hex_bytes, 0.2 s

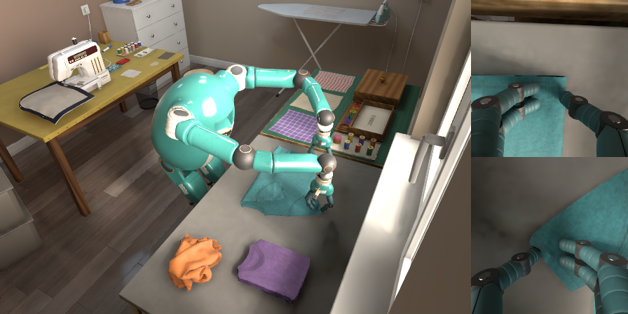R 288 1049 965, -2 100 1, -86 -3 51, 23, tips 0 -20 145, 12 20 146, -12 20 146. L 349 1048 1268, -2 100 0, 86 2 -50, 23, tips 0 21 145, 12 -20 146, -12 -19 146. Base. Camera 1066, -3 62 78, 100 5 0

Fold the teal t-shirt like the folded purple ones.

7FE820800800800800FFF8008AE7B98007707D38007717D28017E2807800800800FFF80074A7B380088B7D280088B7D2800800800
